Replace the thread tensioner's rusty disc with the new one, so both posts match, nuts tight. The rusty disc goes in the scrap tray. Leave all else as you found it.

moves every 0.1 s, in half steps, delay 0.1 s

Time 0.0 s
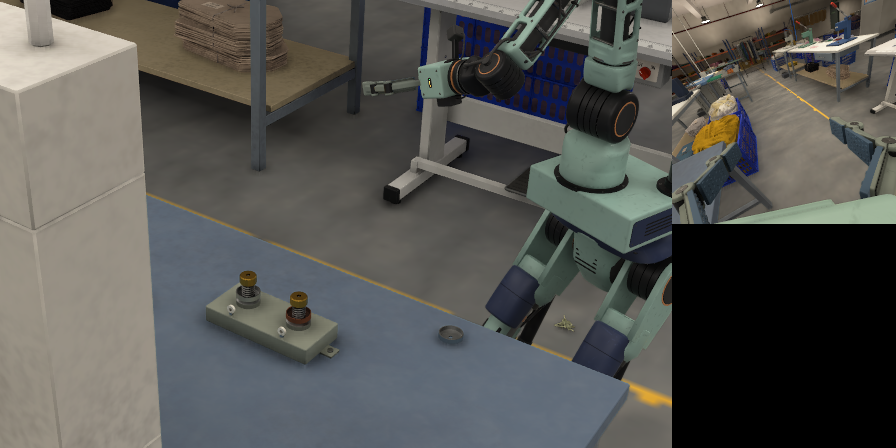C530 R535702743439536570576503565138e632622735

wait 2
R500502500496502502500
R500506497490504505500
R501508496486506506500
R501512493482510511500
R499514492477512514500
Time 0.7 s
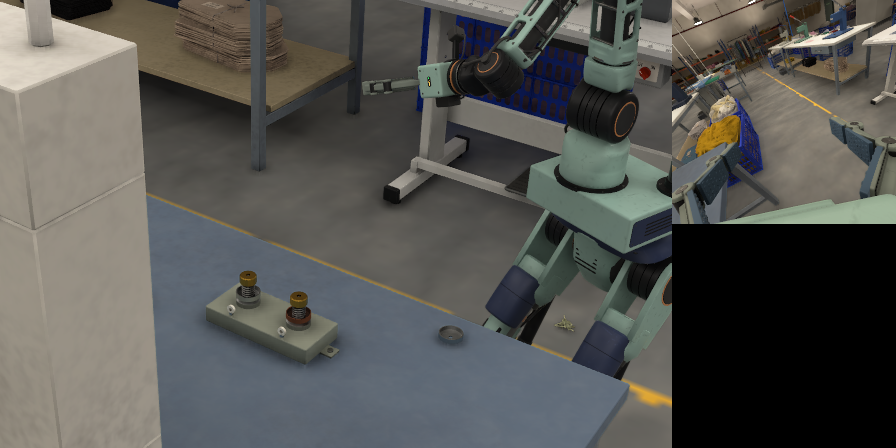C530 R535703742440539570578511561138e632622735

R499518489470516516500
R501520487464520519500
R500522484459522522500
R500524479455526524500
R500524476451530528500
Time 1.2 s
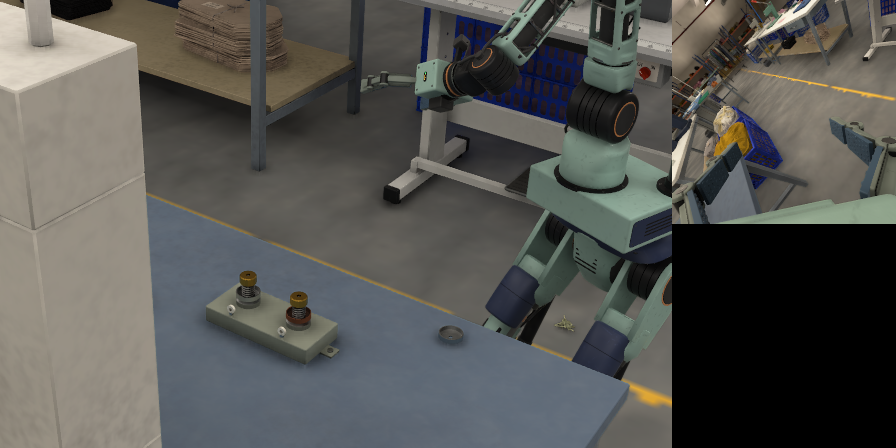C530 R535709738444550566582542538138e631622734

R498528469448534529500
R498526466444540530500
R496524462441542530500
R496524456438546531500
R496522454437550532500
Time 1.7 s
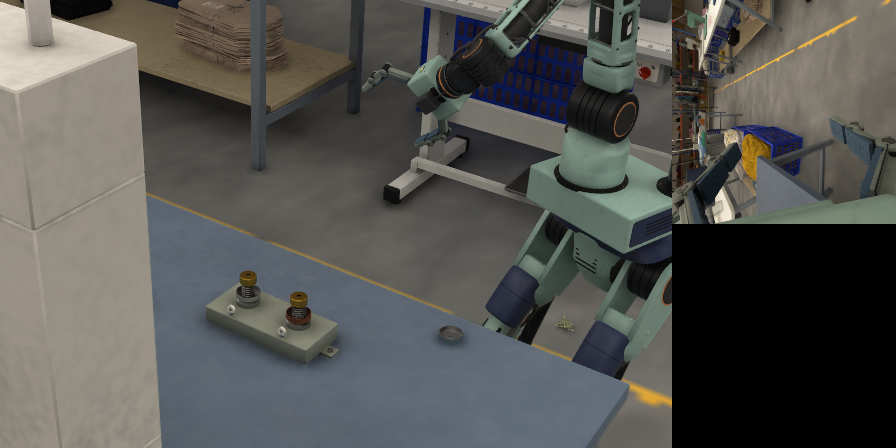C530 R534716729450566556569570480138e630622733

R493520448434554532500
R491516444434558529500
R488512438432562528500
R486508437432562528500
R485504433429566526500
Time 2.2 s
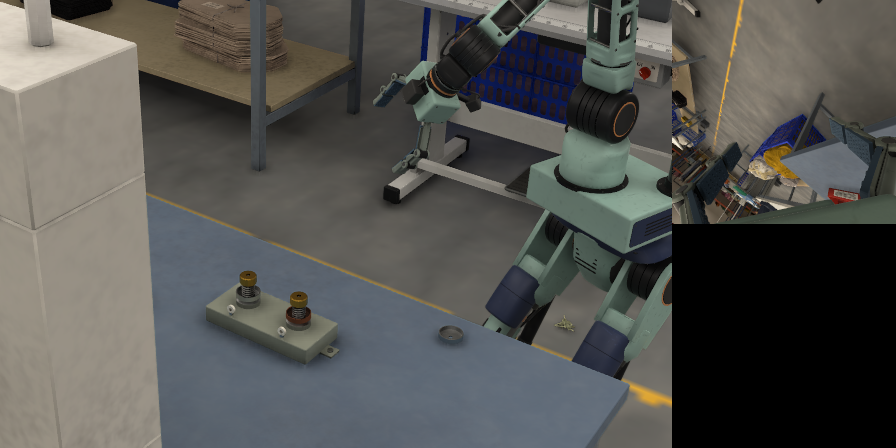C530 R532720714454581537518550415138e628622732

R484500430430568521500
R487498427432568517500
R490496427434568514500
R493492427435568510500
R495492424437566505500
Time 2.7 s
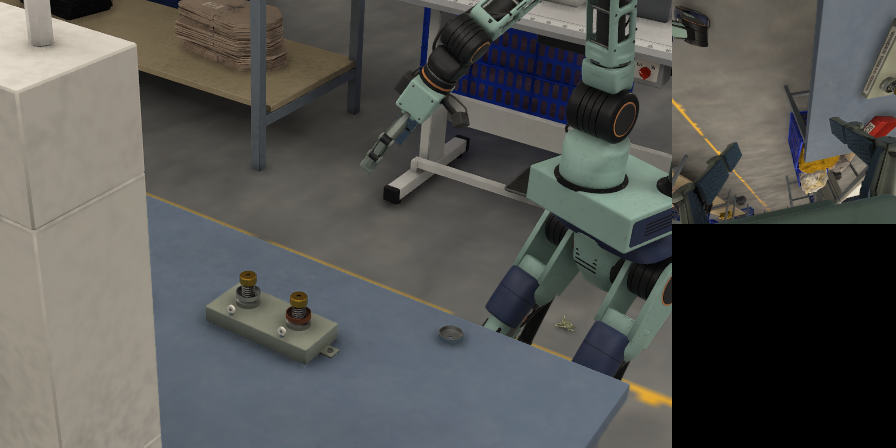C530 R528720695455588514453490412138e627622730

R498490424438566501500
R497488428440564498500
R497486431443562495500
R497484434447558493500
R498482436451554492500
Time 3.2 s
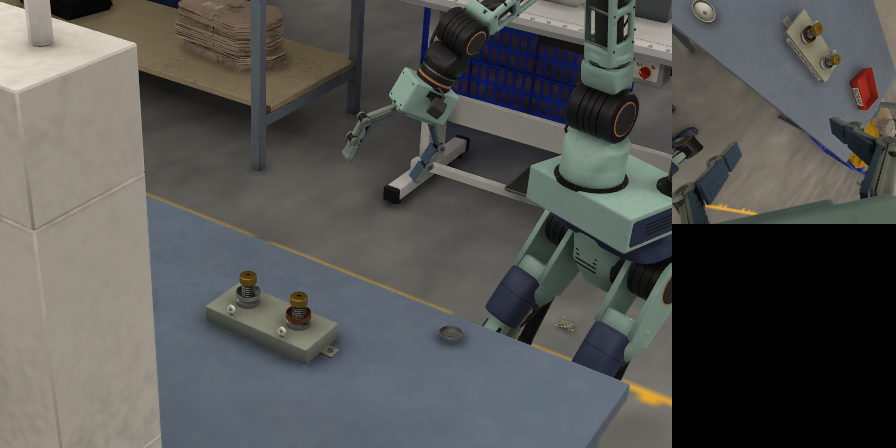C530 R527717675457590491415456472138e625623728

R496480441453550490500
R497482446457546491500
R497482452460542491500
R499482456464538489500
R498484463470534489500
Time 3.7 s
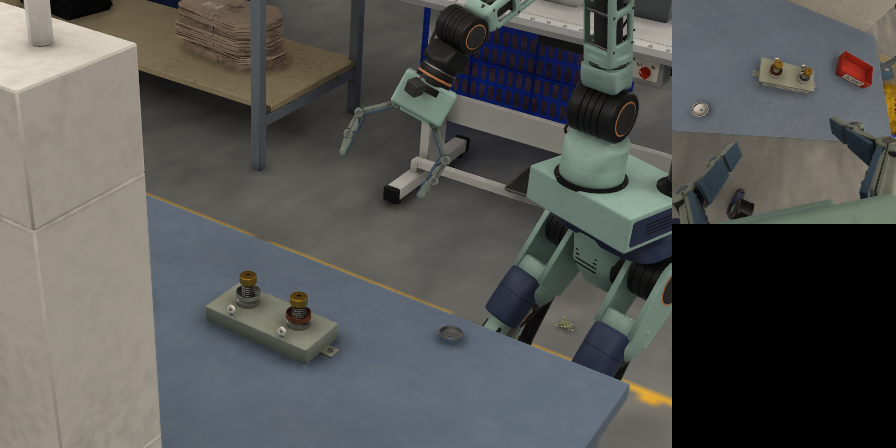C530 R527712660457587475411464529138e624623727

R498486469474528490500
R498488475480522493500
R499490480484516494500
R499494486487512497500
R498496493491506498500
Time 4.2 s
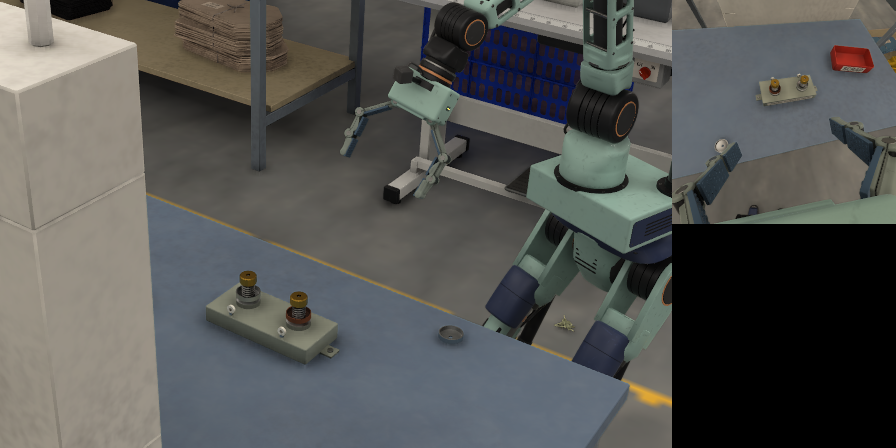C530 R526709653457584468419480555138e623623726

hold
R500500500500500500500
R501500499
hold
hold
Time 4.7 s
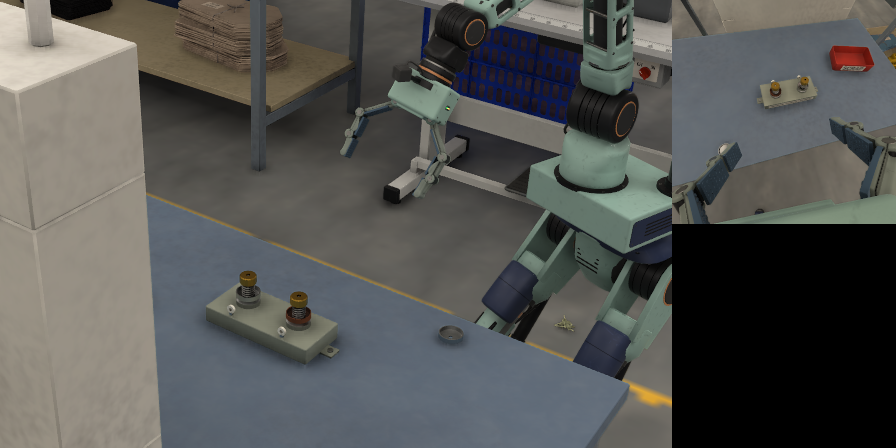C530 R526708652457584467420481557138e624623726

B505498500
B516495500
B529491500
B541487500
B549484500
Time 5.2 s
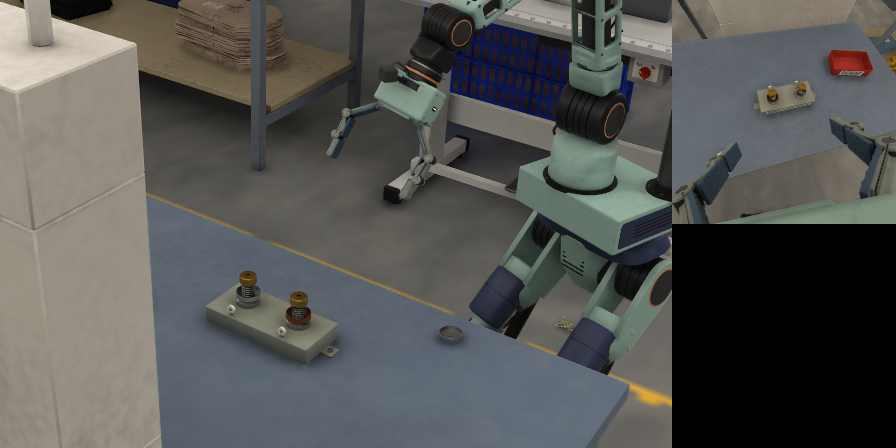C530 R518708649457584467420481557138e617623724

B556482500
B560481499
B558482499
B554483500
R501498501 B548485500
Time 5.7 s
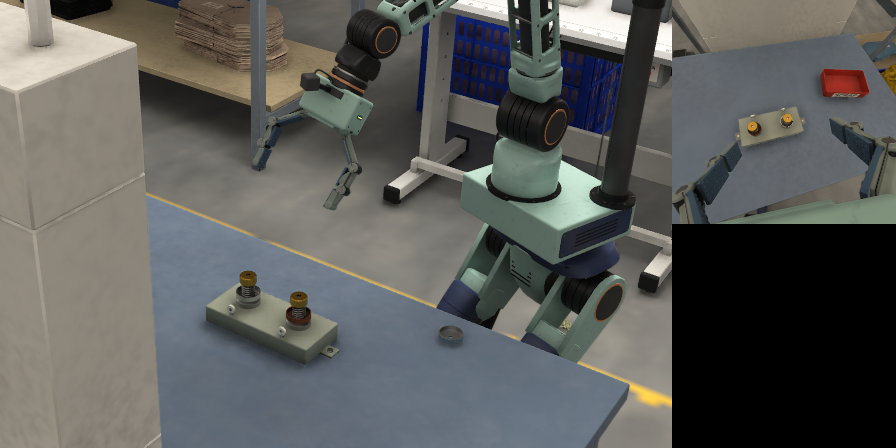C530 R487708639457584467420481557138e587623714

B540487500
B528491500
B516495500
hold
hold
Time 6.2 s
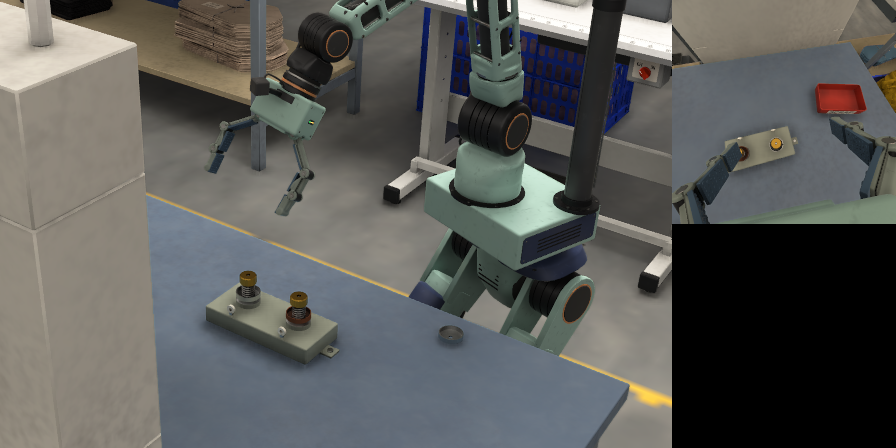C530 R470708634457584467420481557138e568623708

hold
hold
hold
hold
R503502497501500499460
R507508495503502497460
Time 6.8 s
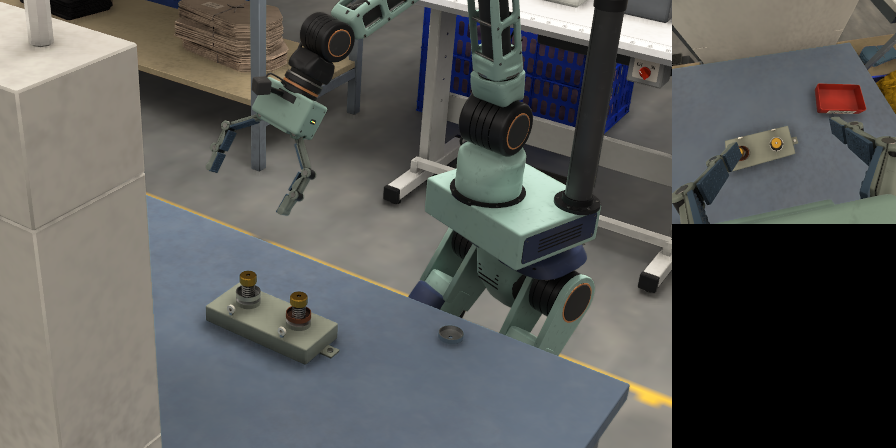C530 R471708634457584467420481557138e569623708

R516520485506506490460
R527530476510508482460
R534542468513510477460
R539548465515512474460
R542550465517514472460e473524434
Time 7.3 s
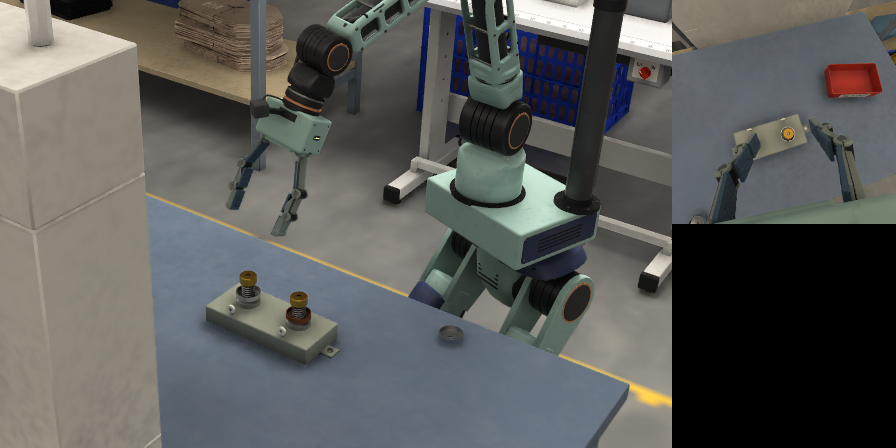C530 R477716629468592477422488561079e565625701

R543550463517514472473e484530419
R544550462515514471500e493538408
R544550462514512472500e497544407
R539548465514510475500e498546415
R534548471513510479500e497546425
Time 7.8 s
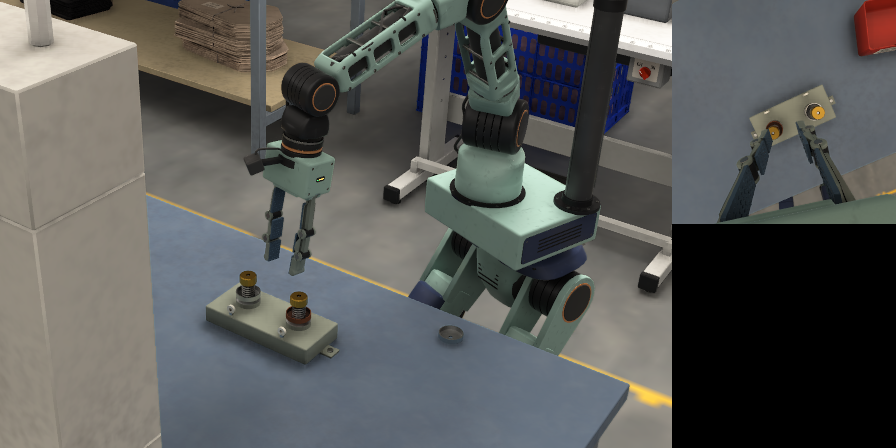C530 R489729619491599494428498569045e560634680

R522544482509508487500e496534451
R511536491504504493500e494520473
R504522498e496510489
R500512500
hold
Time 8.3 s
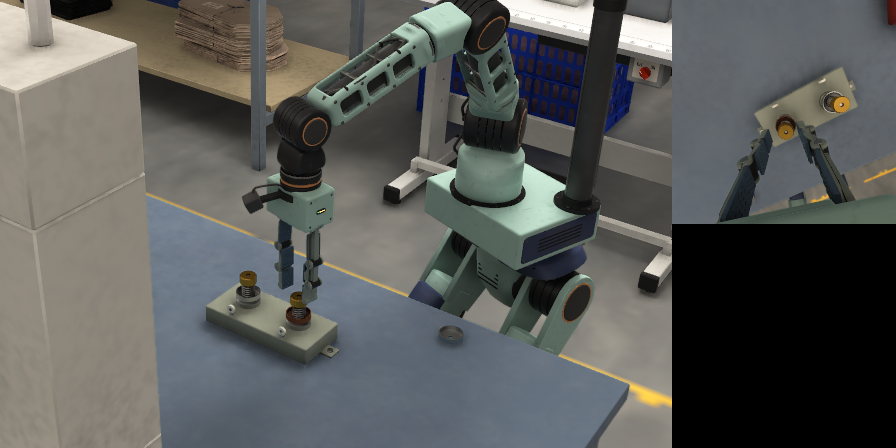C530 R493738615500600500431500573045e559642667

hold
hold
R500502503
R502506504
R503512505
R506518505e507502493
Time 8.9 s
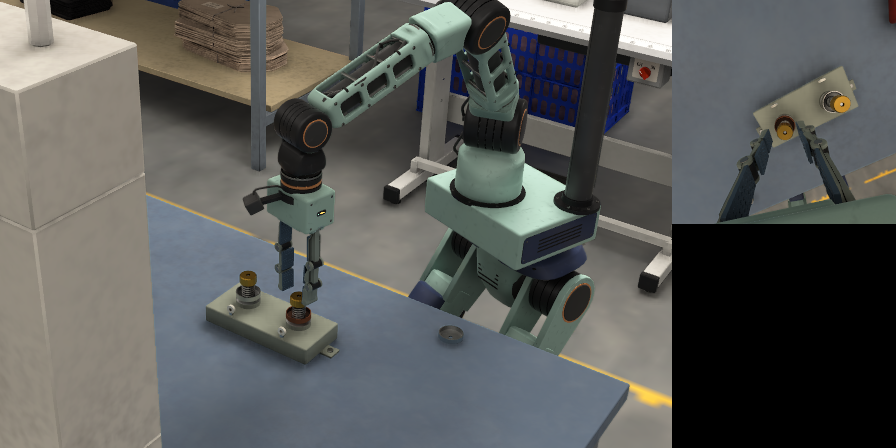C530 R493739616500600500431500572045e559642667

R504522504e508506488
R501520501e506508487
R499514501
R500506500
hold
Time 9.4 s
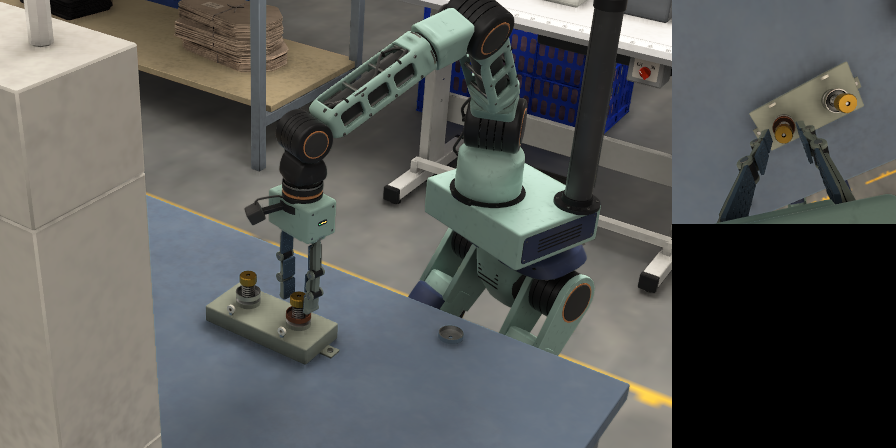C530 R494744617500600500431500573045e561643665

hold
R500500500500500500473
hold
hold
hold
hold
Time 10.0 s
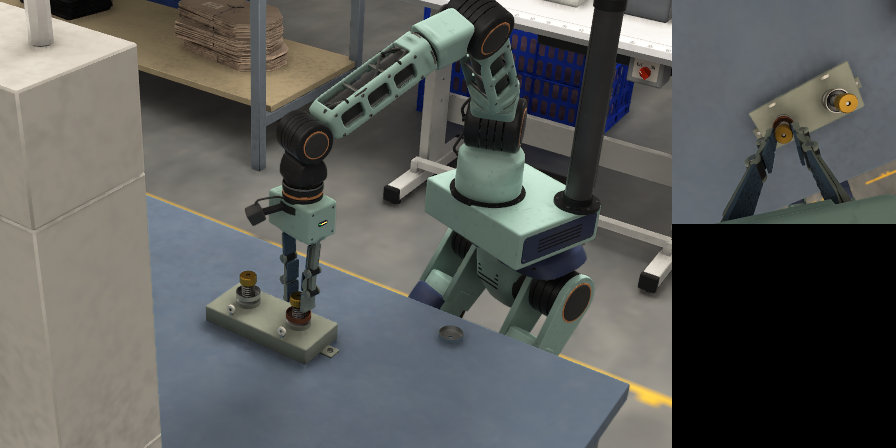C530 R494744617500600500431500573028e561643665

hold
hold
hold
R500500500500454500500
R500500500500406500500
R500500500501388501500
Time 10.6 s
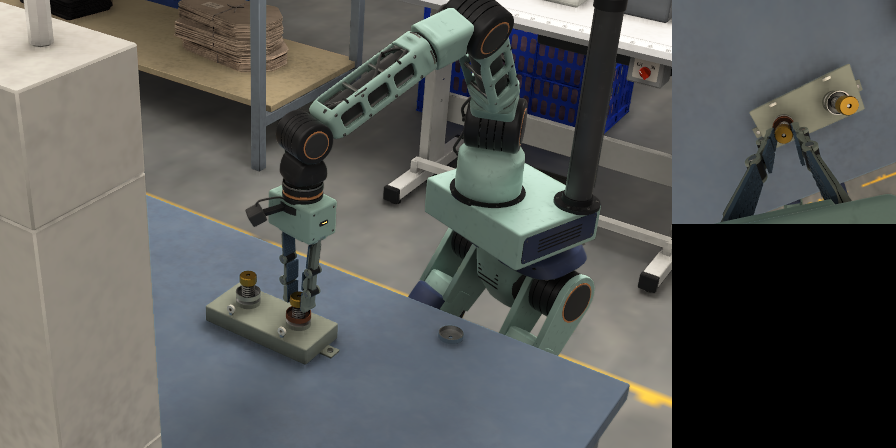C530 R494744617500600500422500563027e560643666

R499500499501388501500
R499500499501388501500
R499500499501388501500
R499500499500388503500
R499500499500388503500
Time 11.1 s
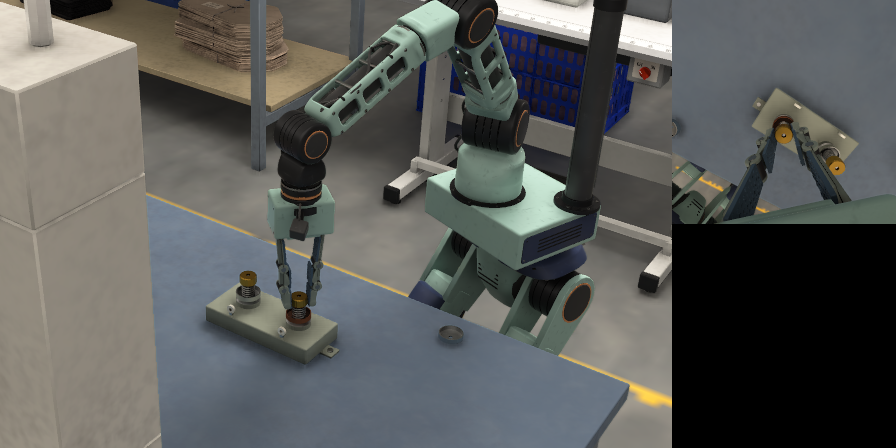C530 R494744617501600500407501464027e554641671

R499500499500390503500
R499500499499390501500
R499500499499388501500
R499498499500386503500
R499498499500388503500
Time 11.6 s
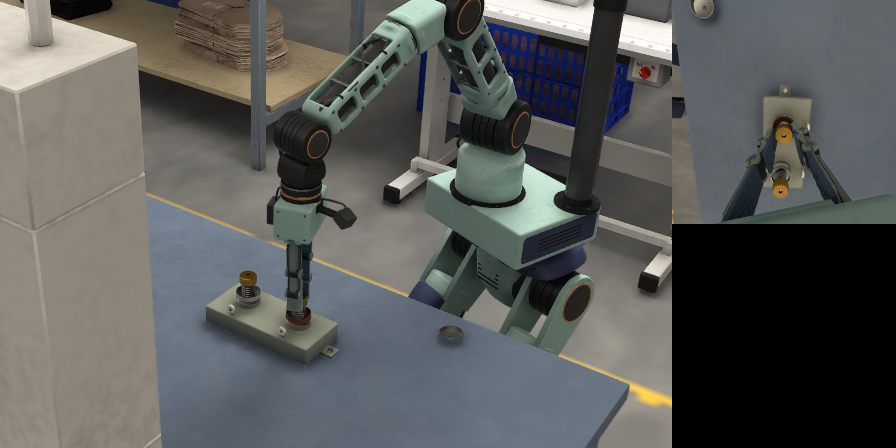C530 R494744616500600500484500401027e549640676

R499498499499390501500
R499498499501388501500
R499498499501390501500
R499498499500390503500
R499498499500390503500
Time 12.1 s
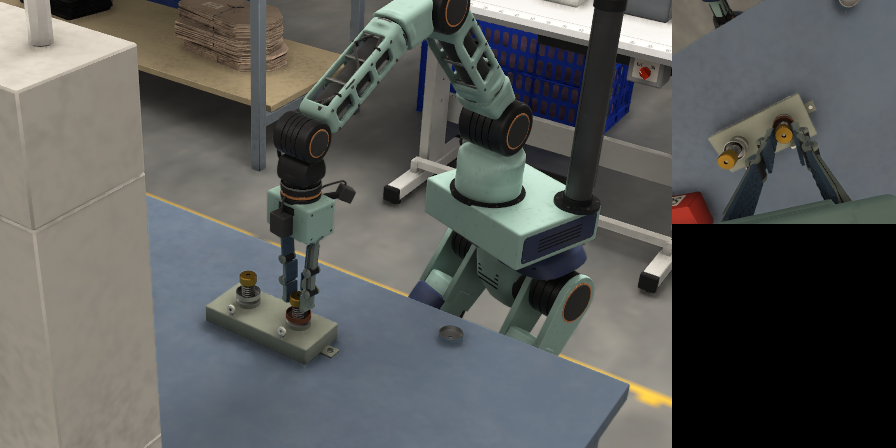C530 R494744616501600500578499437027e544640680

R499498499500388503500
R500498500500386503500
R500498500500388503500
R500498500499388504500
R500498500499390504500
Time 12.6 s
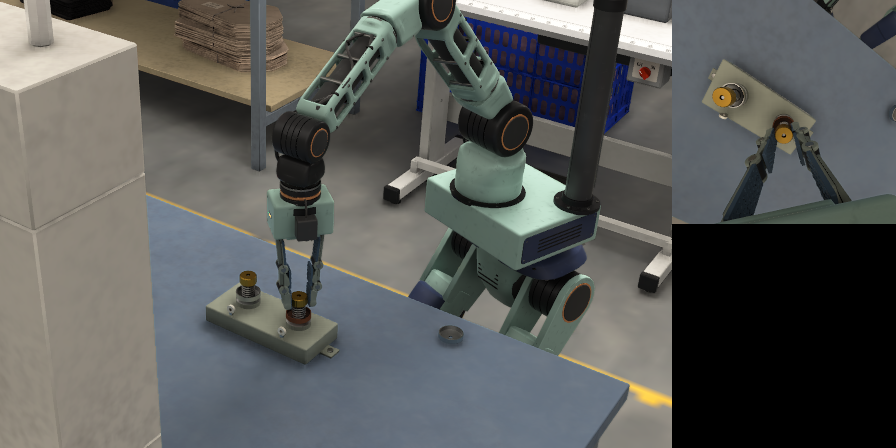C530 R494744616502600500593498536027e539641684

R499498501499388504500
R499498501499386504500
R499498501497386503500
R499498501497390503500
R497498500499388501500
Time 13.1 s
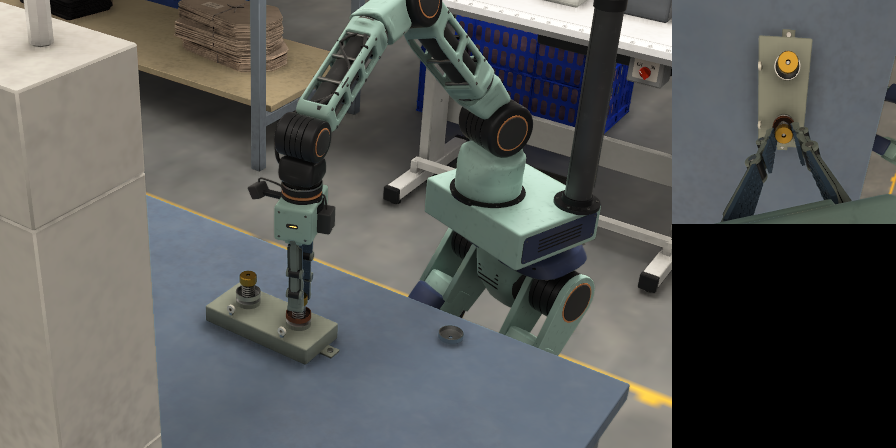C530 R494744616501600501516499599027e534643688

R497498500499388501500
R497498500499392501500
R497498500499416501500
R497498500499438501500
R497498500499450501500
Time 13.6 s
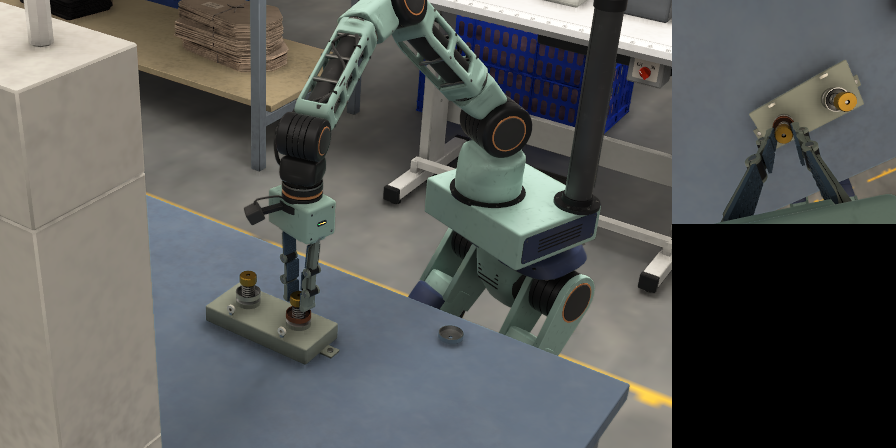C530 R494744617500600500428500570027e528645693

R497500500500452500500e477514517
R497500500499462501500e458528527
R497500500499480501500
hold
hold
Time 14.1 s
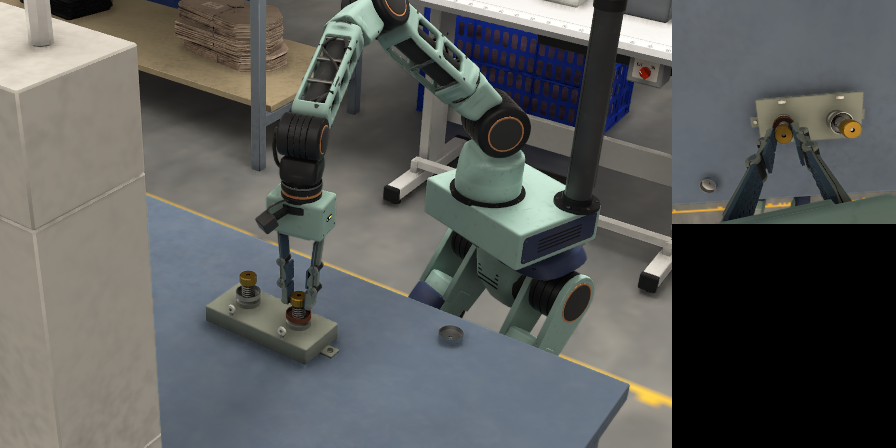C530 R494744617501600500408501538027e521650697

R497500500499502501510
hold
hold
hold
R500500500500518500500
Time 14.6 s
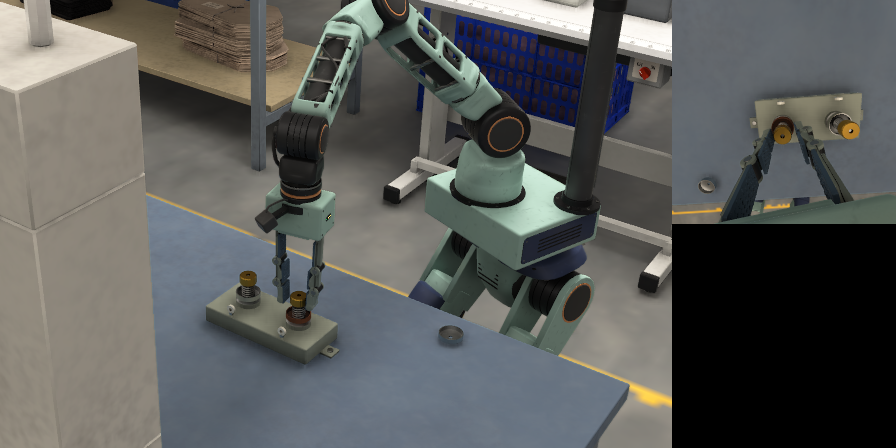C530 R494744617500600500408500538038e521649697

R500498500500560500500
R501498499499596499500
R503500500499610499500
R500500500500612497500
R500498500499612499500
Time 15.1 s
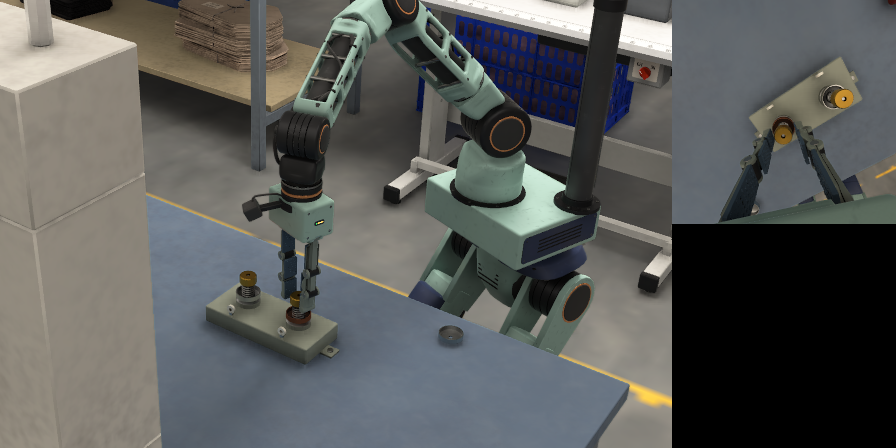C530 R494744617500600500446500584038e526646695

R500498500500612500500
R501500501500612500500
R500500497499612499500
R500500500499612499500
R500498500499614499500
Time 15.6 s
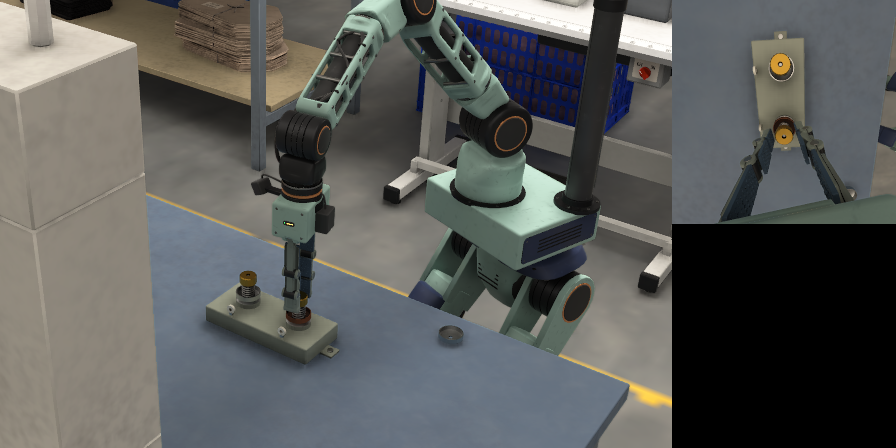C530 R494743616500600500545500589037e532643690

R500498500499612499500e516494488
R500498500499610499500
R500500500499610499500
R501500499501610499500
R500500500501610499500
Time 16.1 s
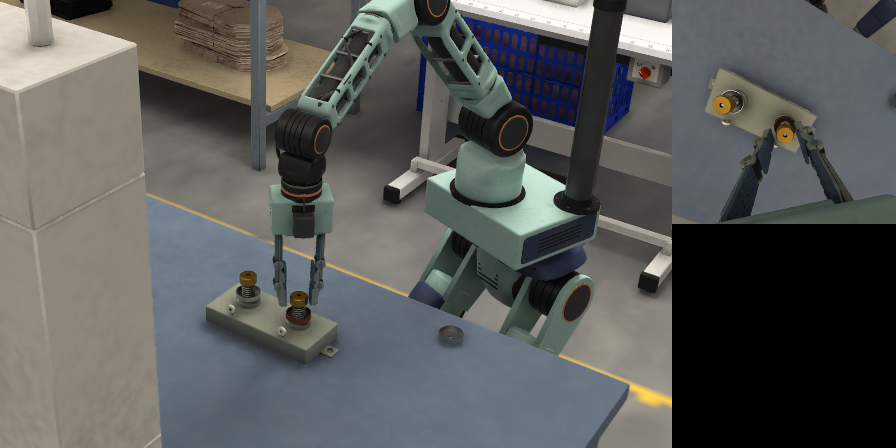C530 R494743616500600499600500504038e538641686

R500500500499612499500
R501498501499612499500
R501498501499610499500
R500500500500610500500
R500500500500610500500
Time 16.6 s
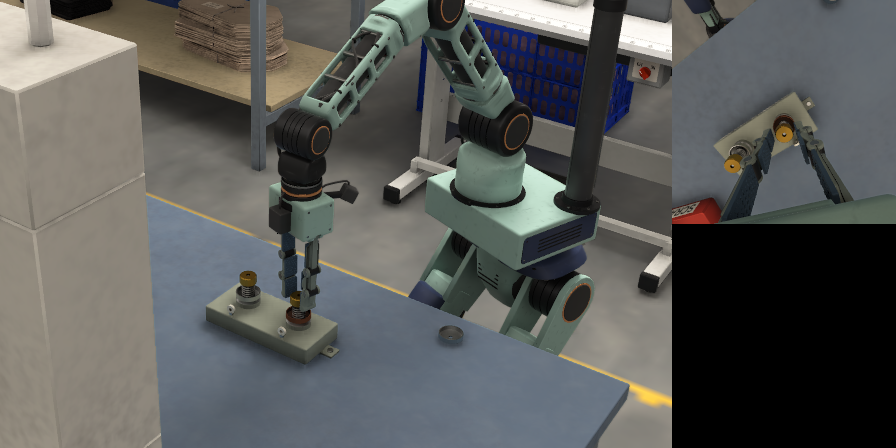C530 R494743617500600500553500415038e543640682

R501500499499612499500
R500498500499612499500
R500498500499610499500
R500500500500612500500
R500500500500612500500
